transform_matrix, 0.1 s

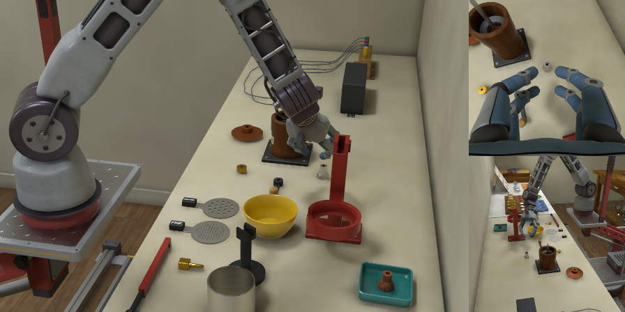R 762 343 940, 16 62 -77, 97 -25 0, 26, tips 19 -21 147, 18 21 147, -18 21 146, -18 -21 146. Camera 855 -997 1619, -19 86 -47, 98 21 0
matrix: 0.192 0.969 0.156 0.762 0.746 -0.248 0.618 0.343 0.638 -0.002 -0.770 0.940; gripper: 0.026; thumb: 0.019 -0.021 0.147; index: 0.018 0.021 0.147; middle: -0.018 0.021 0.146; ring: -0.018 -0.021 0.146

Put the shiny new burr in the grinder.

matrix: 0.237 0.952 0.194 0.771 0.733 -0.306 0.607 0.373 0.638 -0.002 -0.770 0.923
